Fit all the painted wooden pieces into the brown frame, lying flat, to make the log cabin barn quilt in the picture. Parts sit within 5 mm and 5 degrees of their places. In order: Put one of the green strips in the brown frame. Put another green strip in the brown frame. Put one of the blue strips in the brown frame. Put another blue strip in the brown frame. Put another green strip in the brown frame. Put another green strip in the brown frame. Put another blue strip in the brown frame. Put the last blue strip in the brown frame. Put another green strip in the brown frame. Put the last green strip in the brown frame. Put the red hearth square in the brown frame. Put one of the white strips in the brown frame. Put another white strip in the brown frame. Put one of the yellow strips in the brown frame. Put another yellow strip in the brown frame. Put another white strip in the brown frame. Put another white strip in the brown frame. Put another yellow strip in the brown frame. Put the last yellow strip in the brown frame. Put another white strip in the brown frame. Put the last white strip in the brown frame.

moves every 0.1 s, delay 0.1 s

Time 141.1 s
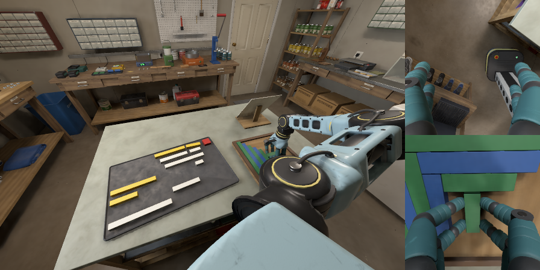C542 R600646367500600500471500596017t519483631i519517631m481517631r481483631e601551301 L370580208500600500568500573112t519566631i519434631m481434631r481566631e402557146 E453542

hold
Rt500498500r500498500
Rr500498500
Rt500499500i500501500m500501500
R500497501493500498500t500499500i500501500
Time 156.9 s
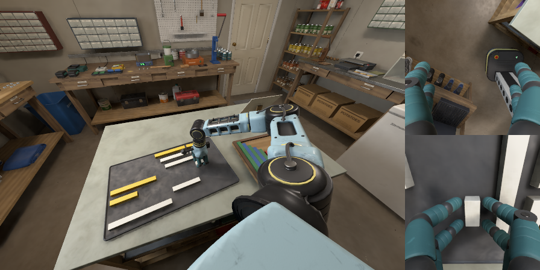C542 R500649357500600500460500592027t519478631i519521631m481521631r481478631e568566334 L371580208500600500568500573112t519566631i519434631m481434631r481566631e403556146 E453542

Rt500504500i500495500m500495500r500505500
Rt500504500i500496500m500496500r500504500
Rt500504499i500493498m500493498r500507498
Rt500508497i500486494m500486494r500515494
R501497499t500512495i500480491m500480491r500520491
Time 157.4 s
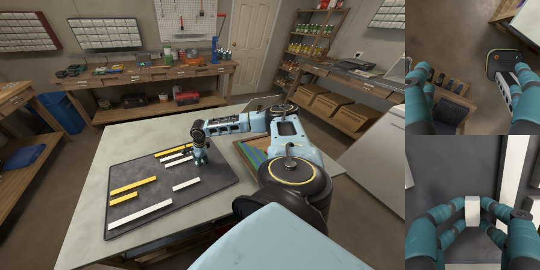C542 R500649357500600500460500592018t519483631i519517631m481517631r481483632e568566334 L371580208500600500568500573112t519566631i519434631m481434631r481566631e403556146 E453542

R501486499t500511495
R502474500i500482492m500482492
R511463503
R523460506499501500500
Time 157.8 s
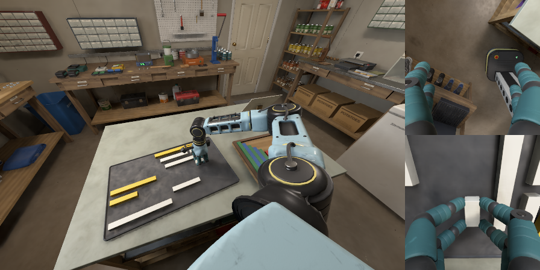C542 R500644357500600500460500591016t519483630i519516631m481516631r481484631e569565333 L371580208500600500568500573112t519566631i519434631m481434631r481566631e403556146 E453542

R540470510499502500500
R554482514
R564493517500502500500
R568498518500502500500
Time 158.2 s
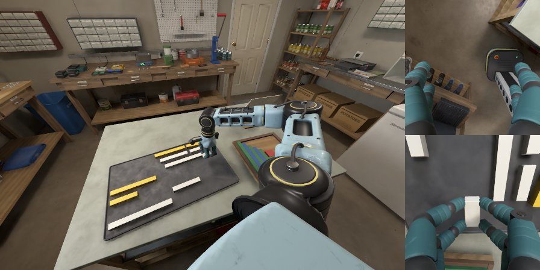C542 R512635360500600500461500592016t519483630i519516631m481516631r481484631e577560329 L371580208500600500568500573112t519566631i519434631m481434631r481566631e403556146 E453542

R569499519500503500500
R570499518500503499500
R570499518
R570499518500502499500e521490477
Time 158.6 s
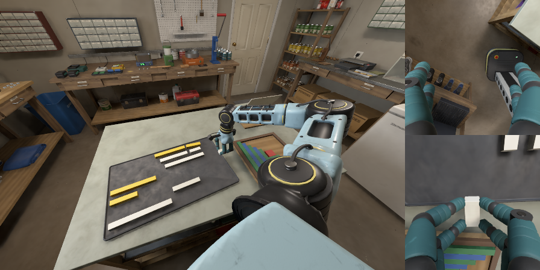C542 R533635366499600500464500593016t519483630i519516631m481516631r481484631e588555320 L370580208500600500568500573112t519566631i519434631m481434631r481566631e403556146 E453542

R570500518500502499500e517493480
R570499518500503500500e515495481
R570500518
R570499518500503500500
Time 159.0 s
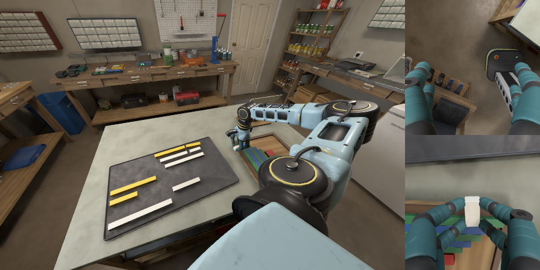C542 R555635372499600499466500594016t519483630i519516631m481516631r481484631e594552313 L370580208500600500568500573112t519566631i519434631m481434631r481566631e402556146 E453542

R569499518
R569499518501503499500
R569500518
R567502518501503499500
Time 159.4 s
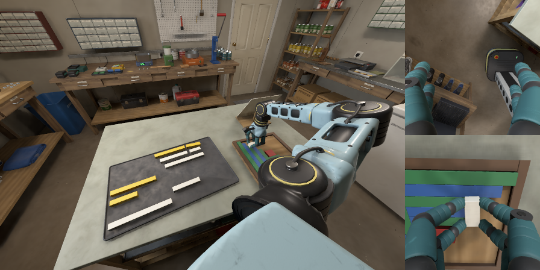C542 R576635378499600499468500595016t519483630i519516631m481516631r481484631e596551310 L370580208500600500568500573112t519566631i519434631m481434631r481566631e402557146 E453542

R554512514
R538523510
R521528505
R509526502
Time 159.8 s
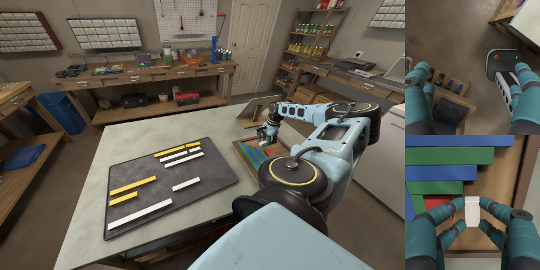C542 R592639382499600499470500596016t519483630i519516631m481516631r481484631e595553312 L370580208500600500568500573112t519566631i519434631m481434631r481566631e402557146 E453542

R502517500
hold
hold
R500500498
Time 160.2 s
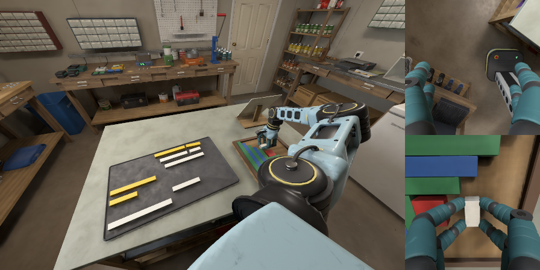C542 R594645383500600500471500596016t519483630i519516631m481516631r481484631e593555315 L370580208500600500568500573112t519566631i519434631m481434631r481566631e402556146 E453542

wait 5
R499499498
hold
hold
R500499499
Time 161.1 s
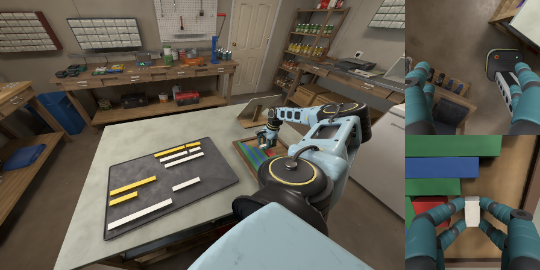C542 R594645382500600500470500596016t519483630i519516631m481516631r481484631e593554314 L370580208500600500568500573112t519566631i519434631m481434631r481566631e402557146 E453542

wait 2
Rt500505499i500491497m500490497r500510497
Rt500500501i500500499m500501500r500501500
Rt500498500i500502500m500502500r500498500
Rt500497500i500503500m500503500r500497500
